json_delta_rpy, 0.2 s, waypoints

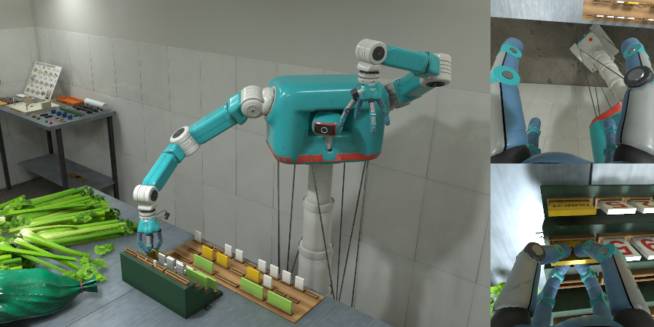R 175 -679 87, 11 3 -99, 99 -7 11, 10, tips 0 -12 122, 12 0 122, 0 12 123, -11 0 123. L 419 -2 621, 0 0 -100, 0 -100 0, 126, tips 0 73 123, 73 0 123, 0 -73 123, -73 0 123. Base. Camera 1857 -574 1063, -92 13 -36, 14 99 1

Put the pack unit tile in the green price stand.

{"right": {"position": {"x": 0.2, "y": -0.4, "z": -0.4}, "grip": 0.09, "thumb": {"thumb_x": 0.0, "thumb_y": -0.1, "thumb_z": -0.3}, "index": {"index_x": 0.7, "index_y": 0.0, "index_z": -0.3}, "middle": {"middle_x": 0.0, "middle_y": 0.3, "middle_z": -0.4}, "ring": {"ring_x": 0.2, "ring_y": 0.0, "ring_z": -0.4}}, "left": {"position": {"x": 0.0, "y": -0.3, "z": 0.0}}}
